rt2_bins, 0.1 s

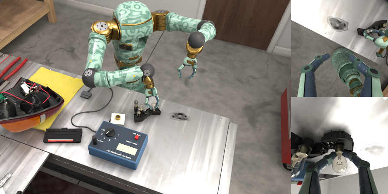R 492 -82 43, 46 1 -89, 0 100 1, 8, tips 0 -10 95, 0 9 96. L 484 66 172, 12 -19 -97, -35 -93 14, 32, tips 0 22 96, 0 -21 97. Camera 1151 -484 919, -61 33 -72, 43 90 5

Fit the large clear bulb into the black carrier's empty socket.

0 128 128 128 128 128 128 239 128 122 131 128 138 133 128 128 128 128 128 128 155 128 128 128 128 128 128
